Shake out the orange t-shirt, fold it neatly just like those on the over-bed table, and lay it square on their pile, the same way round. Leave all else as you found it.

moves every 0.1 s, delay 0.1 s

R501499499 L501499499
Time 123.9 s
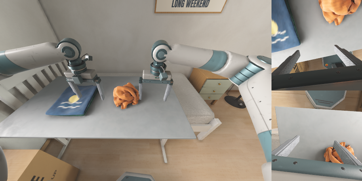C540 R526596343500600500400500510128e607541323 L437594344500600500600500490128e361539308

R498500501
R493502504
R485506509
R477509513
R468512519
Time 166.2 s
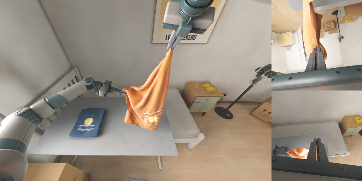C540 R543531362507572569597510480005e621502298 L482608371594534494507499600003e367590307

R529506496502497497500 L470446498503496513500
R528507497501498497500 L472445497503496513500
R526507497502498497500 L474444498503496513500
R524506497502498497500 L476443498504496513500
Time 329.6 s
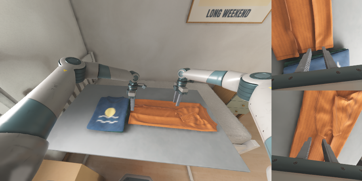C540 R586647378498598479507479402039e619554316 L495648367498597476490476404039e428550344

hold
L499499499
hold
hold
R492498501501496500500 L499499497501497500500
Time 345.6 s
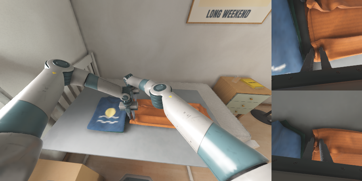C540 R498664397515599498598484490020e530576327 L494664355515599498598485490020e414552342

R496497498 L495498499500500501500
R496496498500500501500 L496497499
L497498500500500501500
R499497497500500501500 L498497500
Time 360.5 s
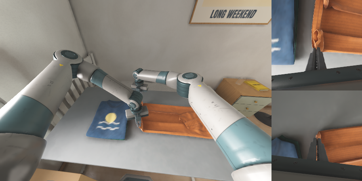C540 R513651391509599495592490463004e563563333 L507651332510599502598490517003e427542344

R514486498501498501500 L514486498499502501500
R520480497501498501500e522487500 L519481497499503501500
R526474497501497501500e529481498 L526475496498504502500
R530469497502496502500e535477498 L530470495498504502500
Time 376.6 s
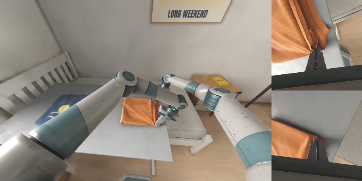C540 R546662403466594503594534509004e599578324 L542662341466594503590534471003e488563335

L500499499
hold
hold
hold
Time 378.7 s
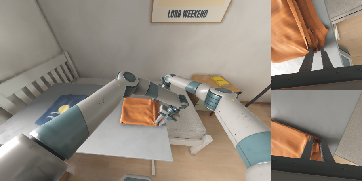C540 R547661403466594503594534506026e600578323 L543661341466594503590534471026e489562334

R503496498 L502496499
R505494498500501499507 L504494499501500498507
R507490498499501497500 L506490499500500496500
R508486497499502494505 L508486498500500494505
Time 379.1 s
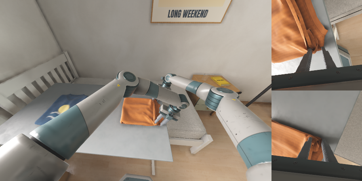C540 R548660403466594503594533505036e601577323 L544660341467594503590533471036e489562334

R505483496499502491500 L506483500499501491500
R502482496499502488500 L503482501498503489500
R498483496499502488500 L500484502498504489500
R497487496498501490500 L497487502498504490500
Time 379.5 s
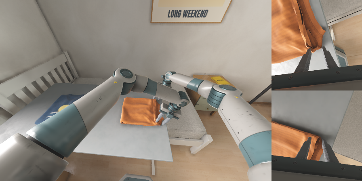C540 R550656402475597503597525503041e600571324 L546656341476597502592524469041e482558337

R497491497499501493500 L498492501499503493500
hold
hold
hold
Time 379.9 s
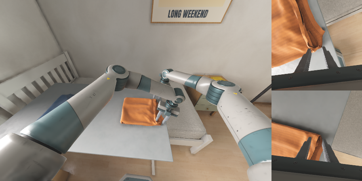C540 R550653402483598502599517502041e599569325 L546653342483598502593517466041e478557339

hold
hold
hold
hold
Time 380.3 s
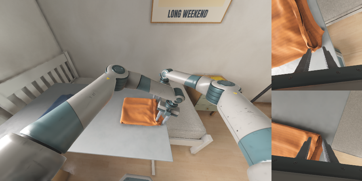C540 R550653402483599502599517502041e599569325 L546653342483599502593517466041e478557339

R499502500500501501500 L499502499501501501500
R498506501499502502500 L500506499503502501500
R498513502499504503500e490511502 L500513498504504502500
R498517502498504503500e487512502 L501517498505504502497
R499520501 L502520498
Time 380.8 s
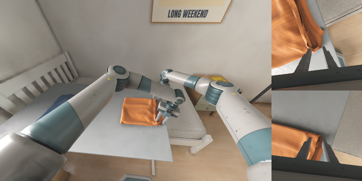C540 R549656402481598501598519499041e597571326 L546656342482598505591519464041e480558338

R499521500499502501500 L502521499
R499518499 L502518500501501500500
R499514499 L501515499
R499508499 L501509499
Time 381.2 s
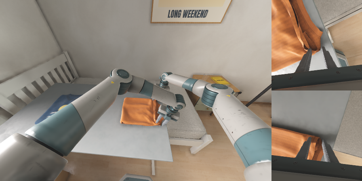C540 R549662403479598500598521496041e595575326 L547663341480598507591521463038e482562337

hold
hold
hold
hold
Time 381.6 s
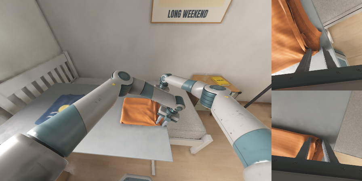C540 R549664403479598500598521496041e594576326 L547664341481598508590521463038e483563337

hold
R499500499
R499501499 L499500500
R499502499 L498501500
R498503499
R498503499500500500495 L498501499501500500495
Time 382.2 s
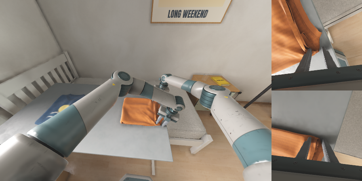C540 R549665403479598500598521496039e594576326 L547665342481598508590521463036e482564337

R496503499 L497501500501500501500
R496502499500500501494 L497501500501500502496
R495501499501500502500 L496500501501500504500
R496501499501500504494 L496500501502500505495
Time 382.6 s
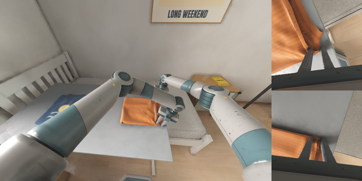C540 R548665403478598500598522497031e594577326 L547665342479597509590523463029e483564337

R495501498501500506500 L495501501502501506500
R496502498500500507495 L495501501503501507494
R495502498500500509500 L495501501504501509500
R495502499500500510494 L495500501504501510494
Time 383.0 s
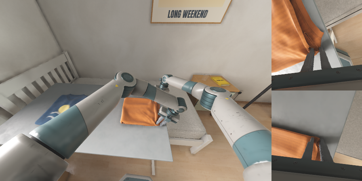C540 R547665403472596501596528497021e595579325 L546665343472595511588530463019e488564335

R495502499500500512500 L494501501504501510500
R495502499501500511494 L494501501503501508496
R494503499 L494501501
R495502498501500504495 L495500501501500503497
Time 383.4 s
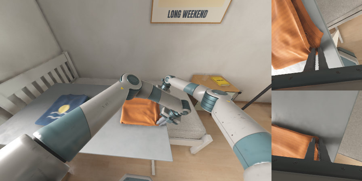C540 R546665403461592501592539497012e597582324 L544665343464592515584539463009e493565332

hold
L497500500500500501504
L498501500
L498501500500500500495
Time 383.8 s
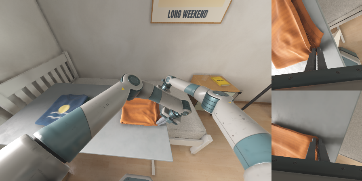C540 R545665403459591502591541497009e598582323 L544665343462591515584541463005e493565332

hold
hold
L499501500
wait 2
L498502500
hold
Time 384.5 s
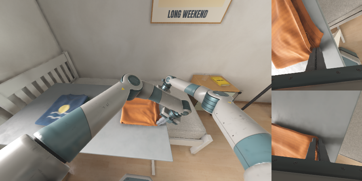C540 R545665403459591502591541497009e598582323 L544665343462591515584541463002e493565332

R498503499 L499501500
hold
hold
L499502499
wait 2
R499502498
hold
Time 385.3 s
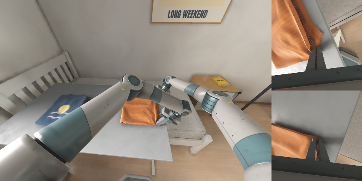C540 R545665403459591502591541497009e598582323 L544665343462591515584541464002e493565332

R499503498
L499501500
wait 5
L498502500
hold
hold
L499501500
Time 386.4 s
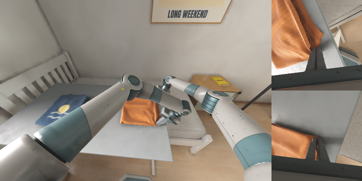C540 R545665403459591502591541497009e598582323 L544665343462591515584541463002e493565332

hold
hold
L499502499
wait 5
L499501500
hold
hold
hold
hold
L498502499
hold
hold
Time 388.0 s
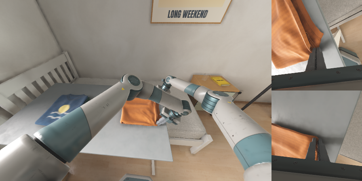C540 R545665403459591502591541497009e598582323 L544665343463591516584541464002e493565332

L499501500
hold
L499502500
hold
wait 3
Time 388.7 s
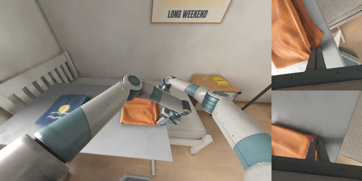C540 R545665403459591502591541497009e598582323 L544665343462591515584541464002e493565332

R498503499
hold
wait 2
R498500498500500498500 L498497499500500498500
R497495498499500497500 L496493499500499497500e486503507
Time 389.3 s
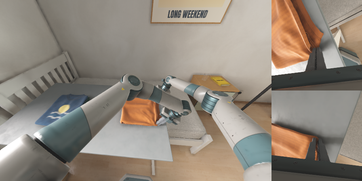C540 R545665403459591502591541497009e598582324 L544665343463591515584541464002e493565332

R495489499499500494500 L494486500499498495500e475502512
R493482499499500493500 L491479500498497493500
R491477499500500491500 L489475501498497492500
R490475499500500491500 L488474500498497491500
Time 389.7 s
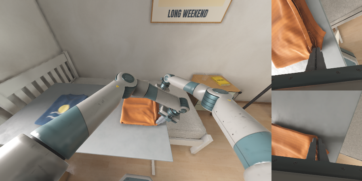C540 R543659403467594501594533497006e597578324 L541659343469594513588533465002e485563336

R489474499500500491500 L487475500498496491500
R488475500499501490500 L486475500497496491500
R487476500499501490500 L484476501497496491500
R486477500499501491500 L484477500497496492500
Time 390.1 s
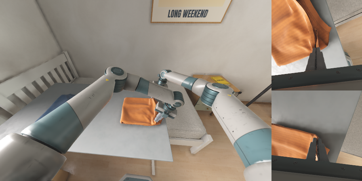C540 R540653403475597500597525496006e593572327 L538652343477597510591525468002e473558341

R487480500500501492500 L486481500498496493500
R489484499500501494500 L489485500498497494500
R493489499 L492491499
R496494499500500498500e490494503
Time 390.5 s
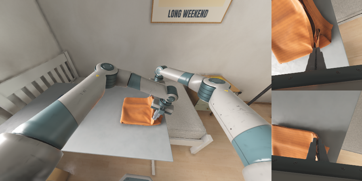C540 R537648404482598500598518495006e589567329 L534647344484598507594518470002e464556343

hold
L499499499500499500500
hold
hold
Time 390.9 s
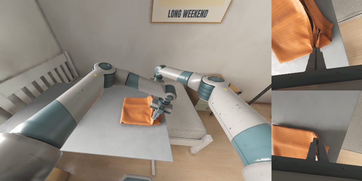C540 R537647404483599500598517495006e588566329 L534647344484598507594517471002e463556343

hold
hold
R501502498 L502502499499503500500
R503506498 L505507498499506501500
R507512498500499501500 L509513498498511502500
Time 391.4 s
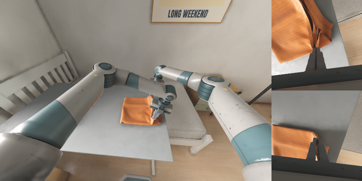C540 R537648403483599500598517495006e589566329 L534648344484598506593517469002e464556343

R510516498500499502500 L513518497498514503500
R511518498501499503500 L515520497497517503500
R511519497 L515521496497519504500e526513492
R510519497501499502500 L514520496498520504500
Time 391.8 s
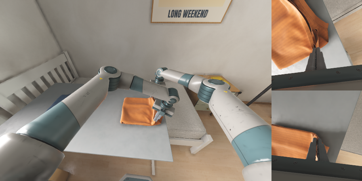C540 R540654403480598500598520496006e591570328 L539654343481598506586519453002e471561341

R509518498500500502500 L512519496498520505500
R508518498500500503500 L511518496499520505500
R507517498500500503500 L509517497499519505500
R505513498 L507514497499516504500
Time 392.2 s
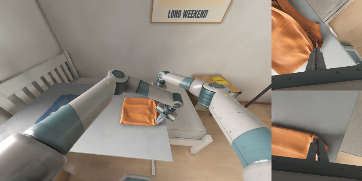C540 R543660403478597500597522496006e593575327 L542660342477597509573523436002e478564338

R504510498 L506509497500513503510
R502505499500500501500 L503505497500508502507
L502501497500505501503
L502499497
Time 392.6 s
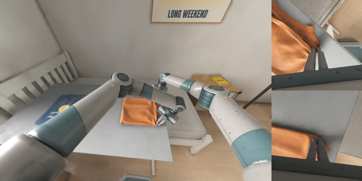C540 R544663403476597500597524497006e593577326 L544663341475596511564525428016e482566337

L502498497500501500515
L502498497
L501498497
L501498497
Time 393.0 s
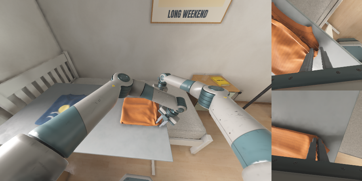C540 R544663403476597500597524497006e593577326 L545663341475596511564525427024e483566337

L500497498500499500505
L502495498500498499500
L503491497500496498510
L505485497500492495500
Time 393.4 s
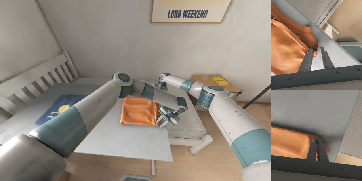C540 R544663403476597500597524497006e593577326 L546662340476596510565524428039e483566336

L505481497500487493508
L503480498500482492500
L501482500500479492505e483492507
L499486501501478492500
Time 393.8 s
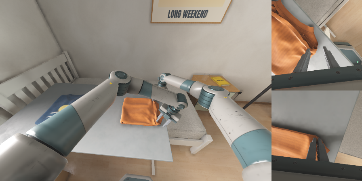C540 R544662403476597500597524497006e593577326 L547655340483598507580518442052e479563338

L497490503501478493500
L496493504501481494500
L495496504501485495500
L497498502501490497500
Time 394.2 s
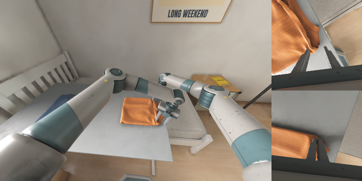C540 R544662403476597500597524497006e593576326 L546653341488599505591513460052e474561340

L498499501500495498503
hold
hold
L498499499500500500500
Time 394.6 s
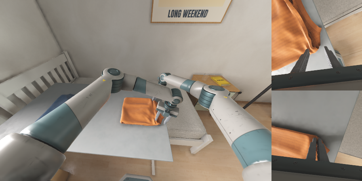C540 R544662403476597500597524497006e593576326 L546653341489599504592512462055e472562341

hold
hold
L499499499
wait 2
L499502500500497500500
L498505501500493499497
L497511503500488499500
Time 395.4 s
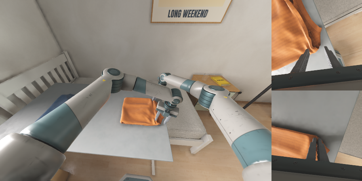C540 R544662403476597500597524497006e593576326 L546654341489599504593512465054e472562341

L497517504500486499500
L498522503500488499500
L499524501
L500522500e504514497
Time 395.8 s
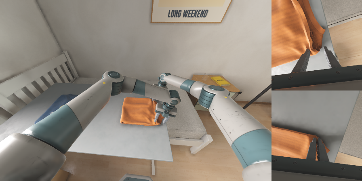C540 R544662403476597500597524497006e593576326 L546661343489599502597511477052e472567340

L501518499
L500511499
hold
hold
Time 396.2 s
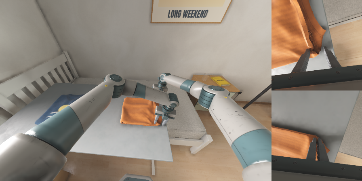C540 R544662403476597500597524497006e593577326 L546665343489599503597511478052e473569340

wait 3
L500501499
hold
L499502499
L499501499500500500494
L497502500
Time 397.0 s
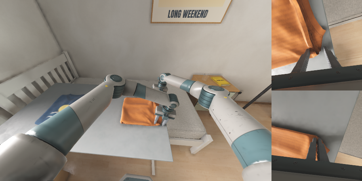C540 R544662403476597500597524497006e593577326 L546665343489599503597512478051e473570340

L496501500500500500490
L496502500500500500500
R499500499 L495502500500500501492
L494501500500500502500
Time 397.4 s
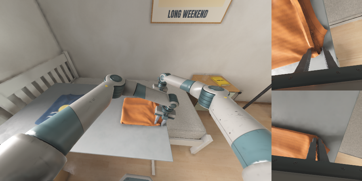C540 R544662403476597500597524497006e593577326 L545665343488599503597513478034e473570340

L494502500500500502494
L494501500501500503500
L494502500501500503493
L494501500501500504500
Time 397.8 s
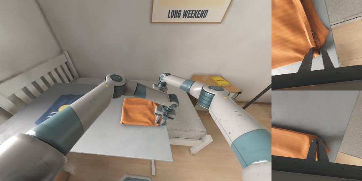C540 R544663403476597500597524497006e593577326 L544665343485599504596516478023e474569340

L494501500501500505493
L494501500
L494502500500500503492
L493501501
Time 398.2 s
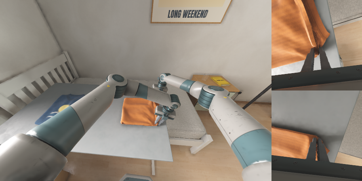C540 R544663403476597500597524497006e593577326 L542665344480598505595520478012e476569339

L493501501500500501495
hold
hold
hold
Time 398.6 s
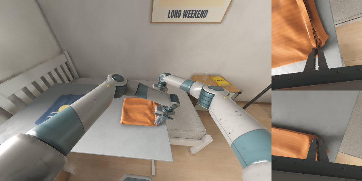C540 R544663403476597500597524497006e593577326 L541665344480598505595521478009e475569339

L497502499
hold
hold
L498501499
hold
L498502499
hold
hold
L498501499
hold
L498502499
hold
hold
hold
hold
hold
L498501499
hold
L498502499
hold
hold
hold
hold
hold
L498501499
hold
L498502499
hold
hold
hold
hold
hold
hold
hold
hold
L498501499
hold
L498502499
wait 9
L498501499
hold
L498502499
hold
hold
R499496499500500499500 L496496499499500499500
R498491499500500498500 L495490499499501497500
R495484499500500496500 L491480500499500496500
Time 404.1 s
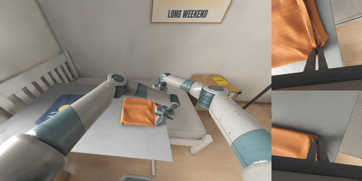C540 R544662403476597500597524496006e593576326 L541664344480598505595521478008e474568340

R492477499500500495500 L488472500499500495500
R488471499500501494500e487479508 L485466500499498494500
R485467499500501494500 L483465499499498494500
R482465500500502494500 L481466500499497494500
